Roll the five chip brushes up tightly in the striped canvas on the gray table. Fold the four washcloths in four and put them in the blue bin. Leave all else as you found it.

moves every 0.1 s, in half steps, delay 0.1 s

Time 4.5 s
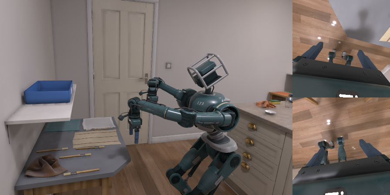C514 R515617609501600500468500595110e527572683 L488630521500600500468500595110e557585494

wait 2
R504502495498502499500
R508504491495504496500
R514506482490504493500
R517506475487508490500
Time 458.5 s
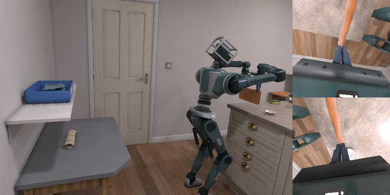C514 R760586698500600500596500527004e751539623 L746585746500600500404500473004e700536804

hold
B498499500
B493496498
B486491496
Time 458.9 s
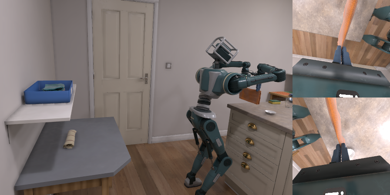C514 R759586698500600500596500527004e750539623 L746585745500600500404500473004e700536803

B477485494
B469479492
B462475490
B456471489
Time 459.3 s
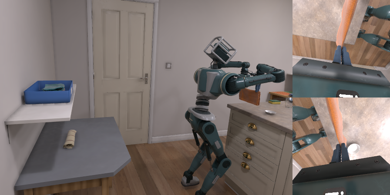C514 R751586686500600500597500525004e742539614 L739585734500600500403500475004e695536795

B451468488
B447466487
B445465486
B444464485
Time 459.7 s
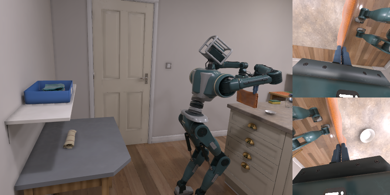C514 R733586663500600500598500521004e723539592 L723585711500600500402500479004e682536775

B444465485
B446466486
B449467487
B454470488
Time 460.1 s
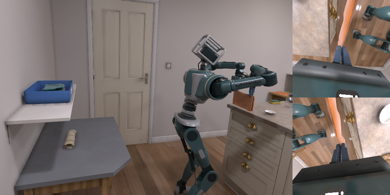C514 R713586639500600500599500517004e699539568 L705584687500600500401500483004e666536752

B459474490
B466478491
B473482493
B481487495
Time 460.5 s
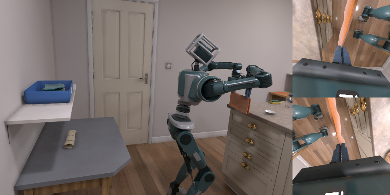C514 R698586622500600500599500514004e681539551 L691584671500600500401500486004e654536736

B490493497
hold
B500501497
B500501493
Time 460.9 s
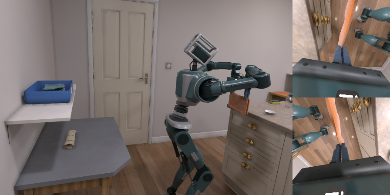C514 R695586618500600500599500513004e675539545 L688585667500600500401500487004e650536731

B500500489
B500499485
B500499481
B500500477
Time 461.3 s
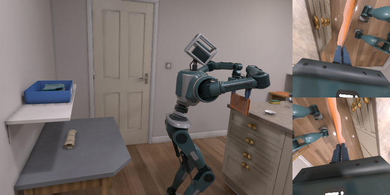C514 R694586614500600500600500509004e673539543 L690585664500600500400500491004e653536729

B500500473
B499500469
B499500466
B500500463
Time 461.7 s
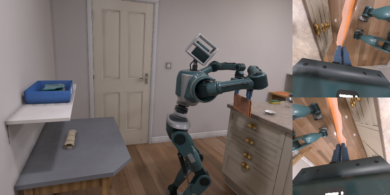C514 R693586605500600500600500501004e666539537 L692585655500600500400500499004e661536724

B501500459
B500500455
B500500451
B500500448
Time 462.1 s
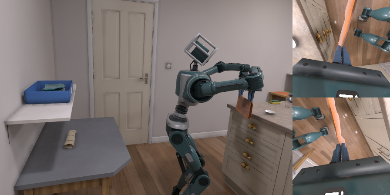C514 R689586592500600500599500488004e654539528 L695585641500600500401500512004e672536714

B500500445
B500500442
B500500439
B500500436
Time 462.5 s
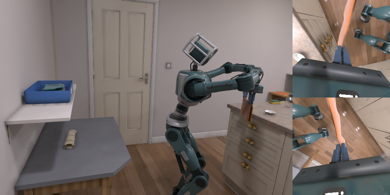C514 R681586576500600500596500472004e637539518 L695585623500600500404500528004e685536699

B500500434
B500500431
B500500429
B500500426
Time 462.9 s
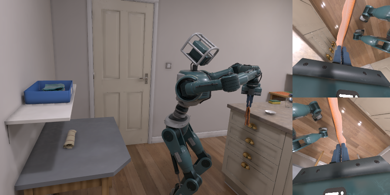C514 R669586558500600500588500453004e614539510 L692585602500600500412500547004e696536679

B500500424
B500500422
B500500420
B500500418
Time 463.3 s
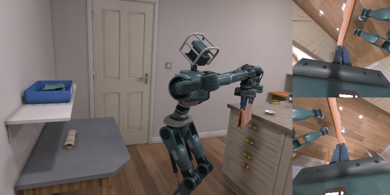C514 R650586541500600500576500434004e587539507 L683585579500600500425500566004e705536653

B500500417
B500500416
B500500414
B500500413
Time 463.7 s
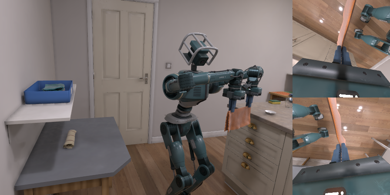C514 R626586528500600500557500418004e557539511 L667585556500600500443500582004e707536623

B500500412
B500500412
B500500411
B500500411
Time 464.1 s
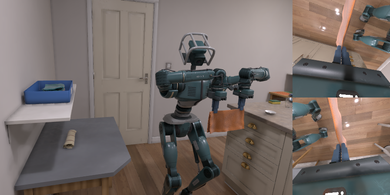C514 R599586521500600500534500406004e527539523 L645585538500600500467500594004e701536592

B500500411
B500500411
B500500410
B500500411
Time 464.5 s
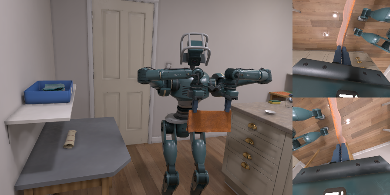C514 R570586522500600500507500400004e501539543 L619585526500600500493500600004e687536563

B500500412
B500500413
B500500413
B500500414
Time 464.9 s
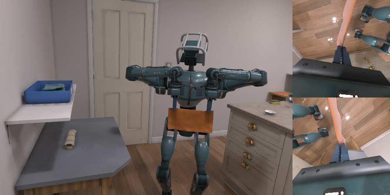C514 R542586530500600500481500402004e481539568 L591585521500600500519500598004e666536539

B500500416
B500500418
B500500419
B500500420
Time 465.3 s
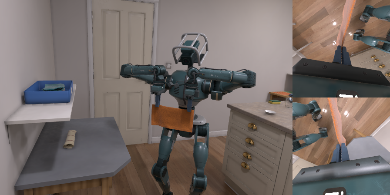C514 R522586542500600500460500408004e469539596 L567585523500600500540500592004e641536522

B500500422
B500500425
B500500427
B500500429
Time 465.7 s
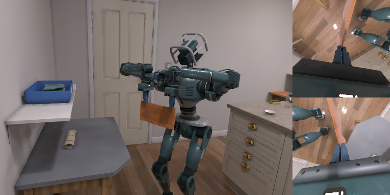C514 R502586562500600500438500422004e465539625 L540585532500600500562500578004e615536512

B500500431
B500500434
B500500437
B500500440
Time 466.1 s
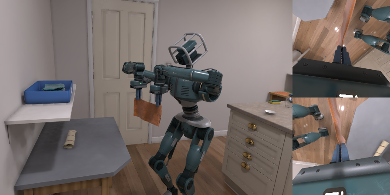C514 R490586581500600500423500436004e467539650 L521585543500600500577500564004e590536509

B500500443
B500500446
B500500449
B500500453
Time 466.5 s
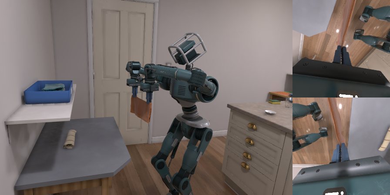C514 R483586598500600500414500450004e472539670 L508585555500600500587500550004e570536510

B500500456
B500500460
B500500463
B500500467
